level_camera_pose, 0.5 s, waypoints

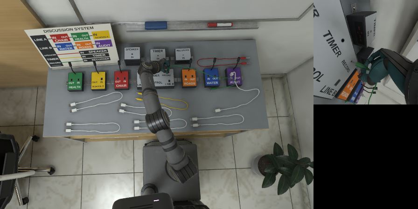R 94 1196 493, 71 68 -19, 11 16 98, 2, tips 15 28 90, 16 47 92, 5 38 52. Base. Camera 1280, 2 97 23, 100 -2 0
R524799373571568481511516598002t500500500i500500500m500500500 B500500500

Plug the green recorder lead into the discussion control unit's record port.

R524800373574565482512514598000t501508496i501493496
